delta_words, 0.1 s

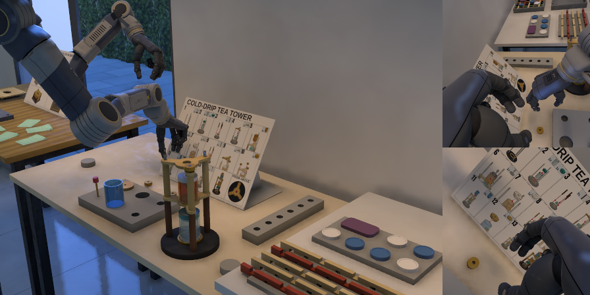R -172 593 1579, 0 100 -1, 49 0 87, 46, tips 15 16 124, 23 77 125, 6 77 125, -10 40 66, -21 39 60. L -247 376 1697, -11 91 -41, -96 0 27, 32, tips 15 -24 124, 24 -70 125, 6 -70 125, -10 -40 66, -21 -39 60. Base. Camera 772, -1 35 94, 100 2 0

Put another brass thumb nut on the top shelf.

R left 6 down 38 away 22 ccw 9 close 1t500500500i500500500m501500500r500500500l500500500 L right 0 tipaway 0 open 1i500499500m500501500r500500499l500500500 B500500500
